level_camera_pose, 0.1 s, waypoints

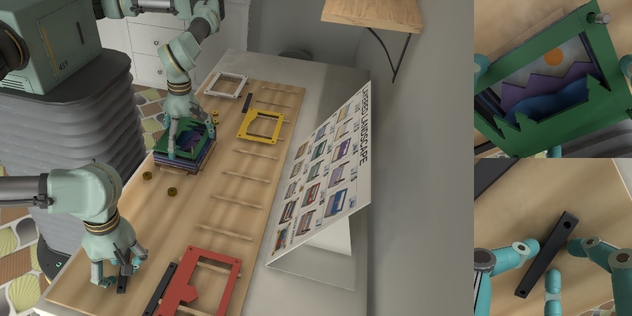R -223 653 387, 0 100 0, -99 0 -11, 34, tips 0 -25 147, 22 13 147, -22 12 146. L -130 602 770, 0 100 0, -29 0 -96, 140, tips 0 79 147, 68 -37 147, -68 -37 147. Base. Camera 1499, 2 66 75, 100 -3 0
R444663347500600500401500489034t500500500i500500500m500500500 L467651442500600500471500404140t500500500i500500500m500500500 B500500500

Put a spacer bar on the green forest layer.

Rt500499500m501500500 L467653443500600500473500404125t500498501i480503504m520503504
